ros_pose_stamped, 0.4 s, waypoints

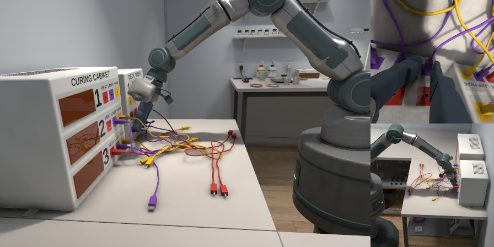R 693 280 60, 28 31 -91, -41 89 18, 21. Base. Camera 164 904 314, 45 -84 -30, -88 -47 -3
pose: {position: {x: 0.6927, y: 0.2803, z: 0.0598}, orientation: {x: -0.191, y: 0.958, z: 0.130, w: 0.172}}
gripper: {position: 0.0212}
base: {forward: 0.0000, left: 0.0000, turn_left: 0.000}

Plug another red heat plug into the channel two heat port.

pose: {position: {x: 0.6615, y: 0.2751, z: 0.0898}, orientation: {x: -0.242, y: 0.951, z: 0.128, w: 0.144}}
base: {forward: -0.0003, left: -0.0001, turn_left: 0.000}
